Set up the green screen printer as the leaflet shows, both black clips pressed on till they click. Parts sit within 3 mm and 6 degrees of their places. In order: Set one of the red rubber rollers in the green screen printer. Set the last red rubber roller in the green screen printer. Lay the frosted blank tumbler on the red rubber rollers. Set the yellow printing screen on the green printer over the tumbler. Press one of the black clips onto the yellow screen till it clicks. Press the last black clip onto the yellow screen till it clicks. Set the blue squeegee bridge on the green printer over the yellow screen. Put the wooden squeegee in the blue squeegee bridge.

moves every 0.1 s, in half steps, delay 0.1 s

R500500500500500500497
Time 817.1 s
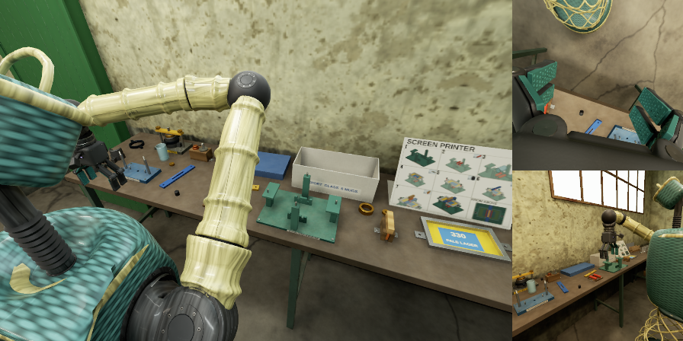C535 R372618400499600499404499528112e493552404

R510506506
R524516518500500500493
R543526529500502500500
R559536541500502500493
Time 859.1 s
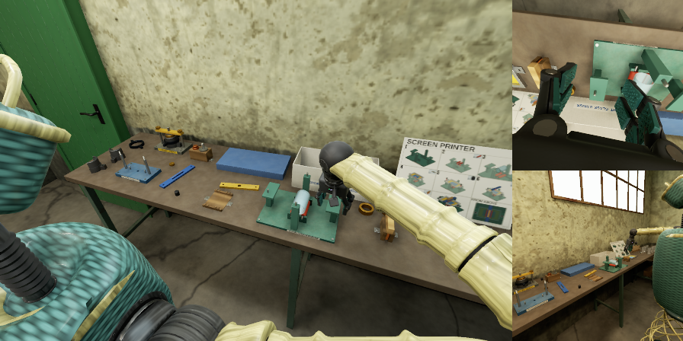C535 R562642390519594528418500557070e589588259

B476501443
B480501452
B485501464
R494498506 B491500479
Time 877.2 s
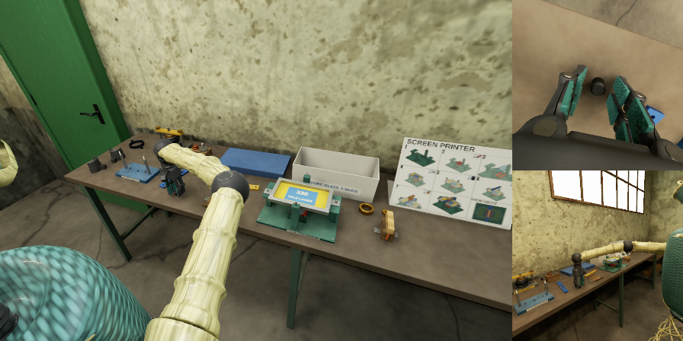C535 R395687473499600500407500538042e476616385

R498500499500500500460
R500500500500500500473
hold
hold
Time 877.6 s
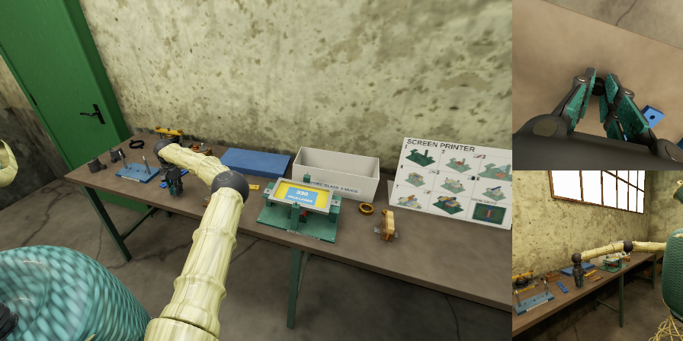C535 R395688473499600500407500538018e476616385

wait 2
R498476499
R500450500
R507426497
R519414493
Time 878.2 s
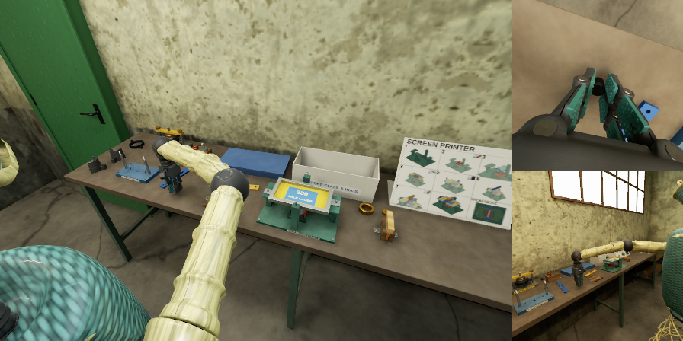C535 R394682473499600500407500538018e476614385

R546418486
R575434478
R594458474
R605478471
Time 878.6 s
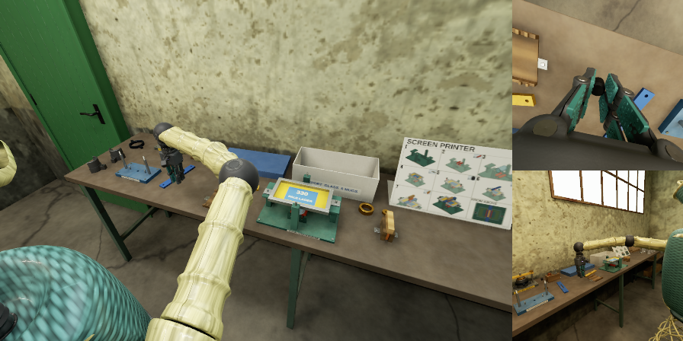C535 R404665471500600500407499538018e487604382

R606490469
R608492470
R609490469
R607490468
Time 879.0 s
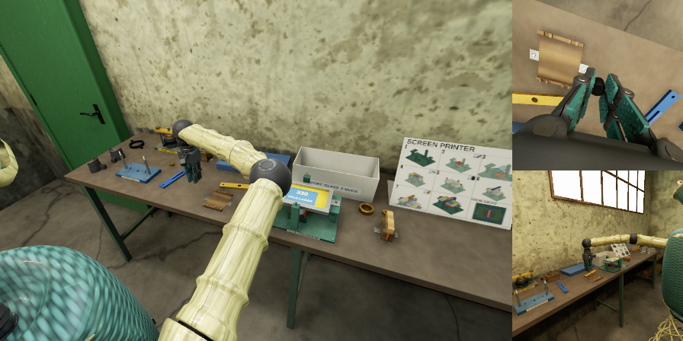C535 R427662464499600500407499538018e508601375

R606490469
R606490469
R606490469
R606490469
